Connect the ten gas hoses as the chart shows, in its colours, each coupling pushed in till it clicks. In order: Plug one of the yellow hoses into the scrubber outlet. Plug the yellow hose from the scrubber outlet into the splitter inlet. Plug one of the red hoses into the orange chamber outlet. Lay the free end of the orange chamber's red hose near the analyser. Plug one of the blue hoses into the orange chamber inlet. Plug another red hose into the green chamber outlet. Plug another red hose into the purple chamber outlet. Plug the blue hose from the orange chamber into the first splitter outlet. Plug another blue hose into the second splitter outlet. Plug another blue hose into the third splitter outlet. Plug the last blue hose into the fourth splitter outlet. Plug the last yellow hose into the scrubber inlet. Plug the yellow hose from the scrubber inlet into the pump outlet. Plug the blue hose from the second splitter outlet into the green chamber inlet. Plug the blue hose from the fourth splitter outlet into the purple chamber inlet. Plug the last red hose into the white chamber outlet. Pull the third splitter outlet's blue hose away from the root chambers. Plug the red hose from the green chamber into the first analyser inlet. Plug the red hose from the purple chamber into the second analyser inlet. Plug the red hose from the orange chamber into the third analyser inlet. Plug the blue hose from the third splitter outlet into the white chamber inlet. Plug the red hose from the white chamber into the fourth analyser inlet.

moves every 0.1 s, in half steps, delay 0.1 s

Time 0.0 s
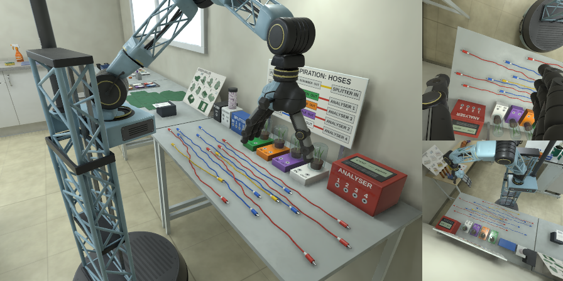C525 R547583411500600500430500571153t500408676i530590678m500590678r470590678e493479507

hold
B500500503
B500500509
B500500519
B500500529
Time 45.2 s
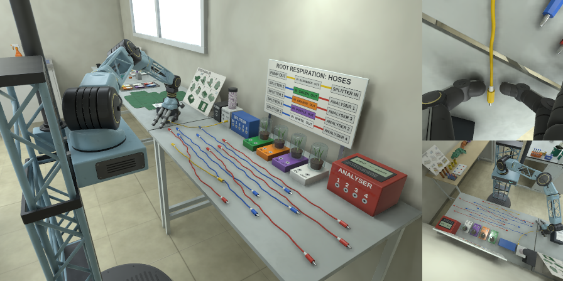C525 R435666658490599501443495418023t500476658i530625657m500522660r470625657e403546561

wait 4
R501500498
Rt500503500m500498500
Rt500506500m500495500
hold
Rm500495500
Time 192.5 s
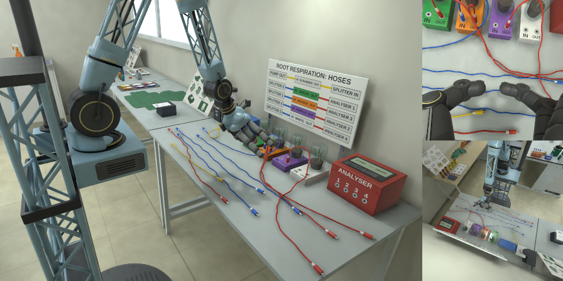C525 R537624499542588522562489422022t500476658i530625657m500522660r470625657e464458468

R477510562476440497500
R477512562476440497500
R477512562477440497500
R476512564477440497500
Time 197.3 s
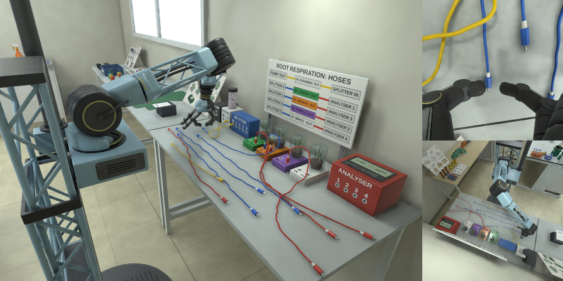C525 R490658624493599507405495470022t500476658i530625657m500522660r470625657e507541515

R507508494500494500500
R506508496500494500500
R504510495500496500500
R504510495500496500500
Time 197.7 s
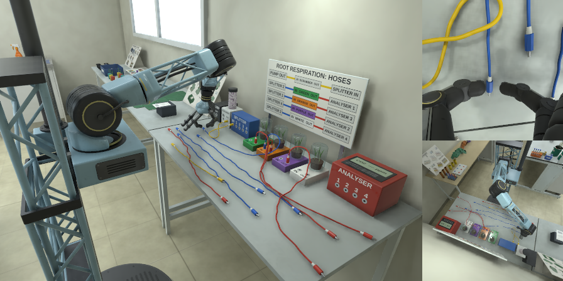C525 R491660623492599506406495467022t500476658i530625657m500522660r470625657e508543515

R503510497
R503508499
R500510500
R500508500
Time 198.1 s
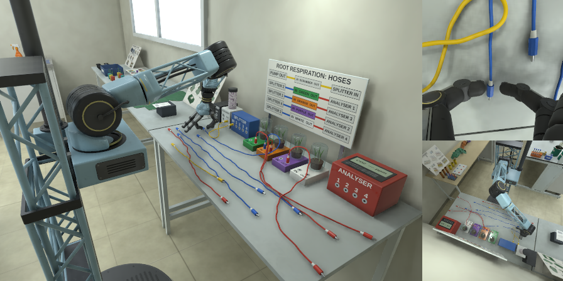C525 R492662623492599506406495465022t500476658i530625657m500522660r470625657e508544515

R500508500
R500506500
R498506499
R498506499
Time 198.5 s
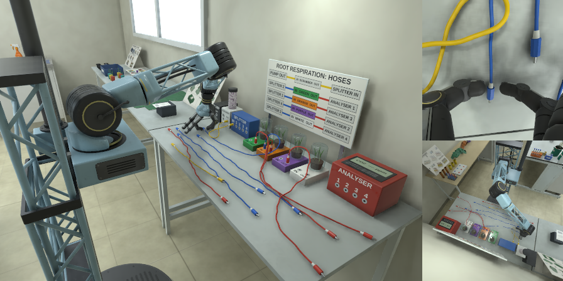C525 R492664623492599506406495465022t500476658i530625657m500522660r470625657e508545515

R501506498
R501506498
R500506500e503508497
R500506500e503508497
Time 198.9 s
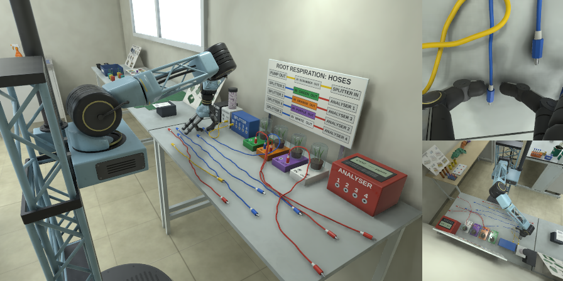C525 R492665623492599506406495465022t500476658i530625657m500522660r470625657e509546515

R500506500e503508499
R500500500e498496499
Re498496499
Rt500499501
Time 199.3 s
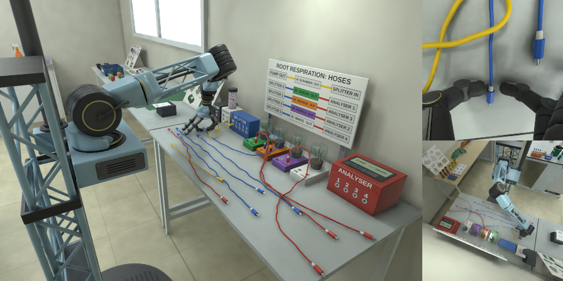C525 R492666623492599506406495465022t500477657i530625657m500522660r470625657e508546515

hold
Rt500499501
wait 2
R501500498
Rt500503501m500497500
Rt500505500m500495500
R498500499
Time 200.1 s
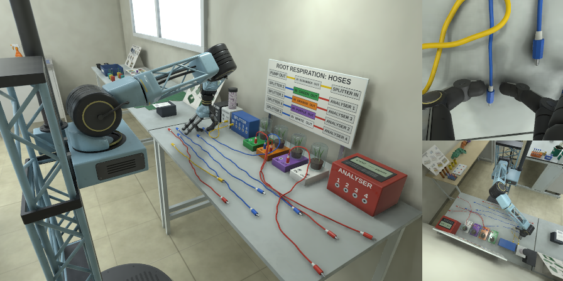C525 R492666623492599506406495465018t500478658i530625657m500519660r470625657e509546515

Rt500504500m500495500
Rt500503500m500495500
Rt500503500m500495500
Rt500503500m500495500
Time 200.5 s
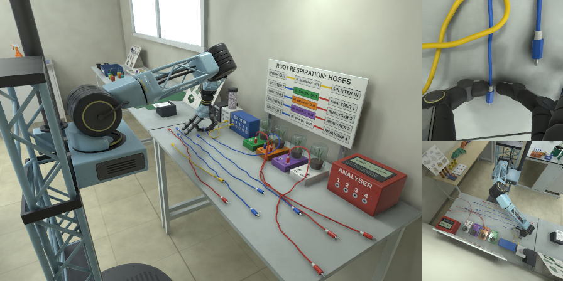C525 R491666623492599506406495465009t500482658i530625657m500514660r470625657e508546515

Rt500504500m500495500
Rt500504500m500495500
Rt500504500m500496500
Rt500503498i500498502m500494497r500498502
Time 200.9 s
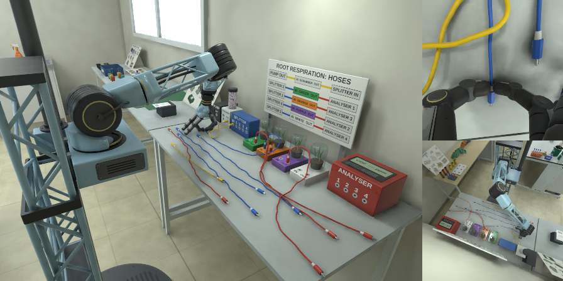C525 R491665623492599506406495465002t500485658i530625657m500510661r470625657e509546515

R500500500t500503498i500495504r500496503
R500498500i500494505m500494497
R500494500t500503498i500495504m500494497r500497503
R500490500i500496503r500495504
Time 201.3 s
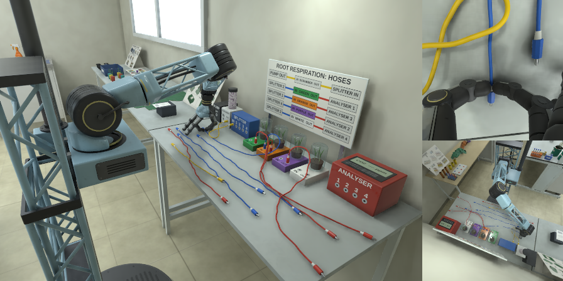C525 R491665623492599506406495465001t500485658i530619661m500509660r470621660e508545515

R500484500
R500476500
R501466498
R501468498i500499501
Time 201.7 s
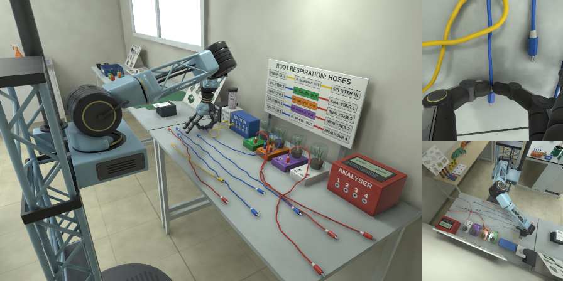C525 R491660623492599506406495465001t500485658i530617663m500509660r470616664e508542514

R500482500
R500496500
hold
hold
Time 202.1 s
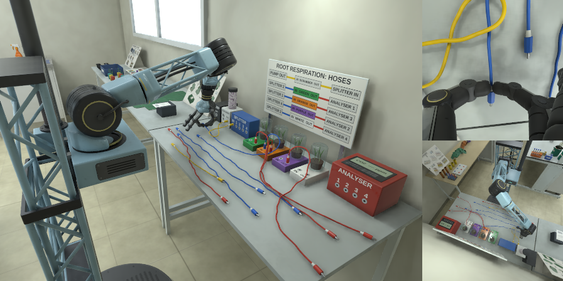C525 R492658623492599506406495465001t500485658i530616664m500509660r470616664e508541514

R482496486498506504500
R460494471500516506500
R438488451498526510500e511464472
R433480432495536511500e513452462
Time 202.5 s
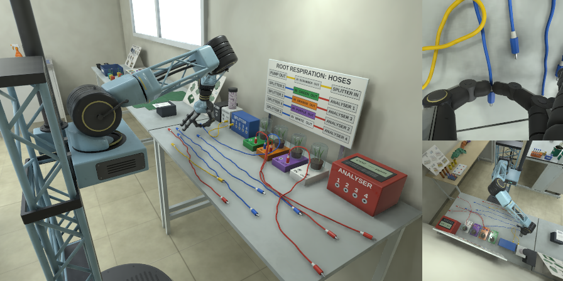C525 R484657617489599507403491476001t500485658i530616664m500509660r470616664e509536511

R469476416495548511500e521442442
R518472412495556511500e527438422
R559476424497562512500e530452420
R579484448500564511500e528468425
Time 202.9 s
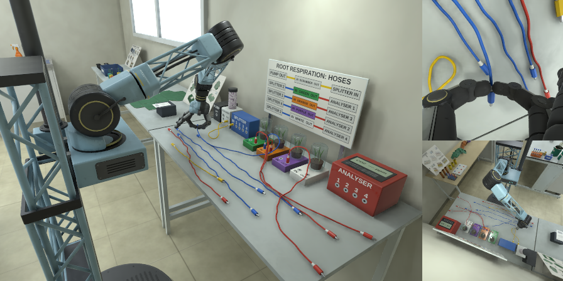C525 R485652600485598510402484515001t500485658i530616664m500509660r470616664e514524497

R586496474502564512500
R587504494506562513500
R586512511507562514500
R584516521507560514500
